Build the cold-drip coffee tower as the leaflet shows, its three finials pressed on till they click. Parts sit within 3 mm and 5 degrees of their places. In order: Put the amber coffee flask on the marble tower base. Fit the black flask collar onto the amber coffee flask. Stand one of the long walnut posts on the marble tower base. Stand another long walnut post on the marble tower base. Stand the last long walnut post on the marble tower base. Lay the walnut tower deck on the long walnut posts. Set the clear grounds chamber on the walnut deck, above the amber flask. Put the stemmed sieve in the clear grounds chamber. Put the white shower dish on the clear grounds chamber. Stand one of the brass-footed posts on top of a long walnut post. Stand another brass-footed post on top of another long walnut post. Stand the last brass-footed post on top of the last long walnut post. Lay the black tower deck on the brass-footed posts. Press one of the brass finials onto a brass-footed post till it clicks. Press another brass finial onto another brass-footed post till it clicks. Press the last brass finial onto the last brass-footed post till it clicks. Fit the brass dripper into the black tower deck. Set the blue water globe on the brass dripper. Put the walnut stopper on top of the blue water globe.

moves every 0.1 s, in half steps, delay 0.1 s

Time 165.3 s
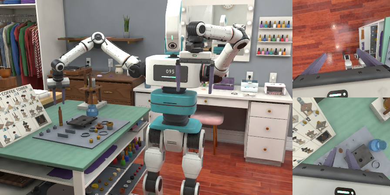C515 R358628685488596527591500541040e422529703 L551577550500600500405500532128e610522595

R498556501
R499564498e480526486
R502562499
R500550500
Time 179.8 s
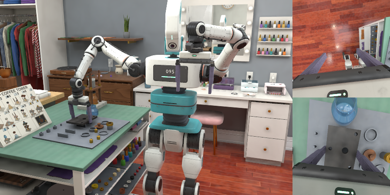C515 R393658687505599514593500462122e422534714 L551577550500600500405500532128e610522595

R488406515
R481406530
R473412543
R470418553
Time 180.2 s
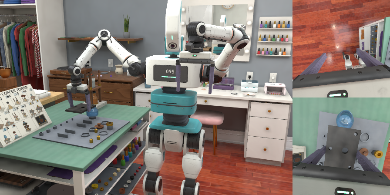C515 R391638690505599514593500462122e432524720 L552577550500600500405500532128e610522595

R468424560e535482522
R468428566502498499500e530486519
R470432572e524502532
R471436576e520516546
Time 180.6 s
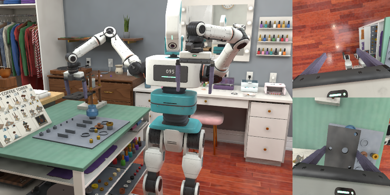C515 R384620703506599513593500463122e440521726 L551577550500600500405500532128e610522595

R472440579501498502500e517526549
R476444583e515520537
R481446585
R484448588
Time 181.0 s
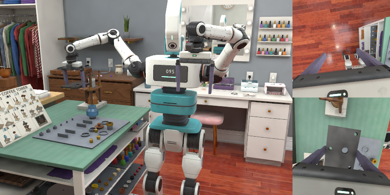C515 R377607721505599513593500464122e444525736 L551577550500600500405500532128e610522595

R489452591502498499500
R492454592
R496456592
R501460595503500501500
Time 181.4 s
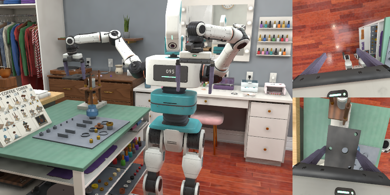C515 R374596741505599513594500465122e446527739 L551577550500600500405500532128e610522595

R506462597
R511466598502498499500
R514470597e495510504
R519476597e493508498
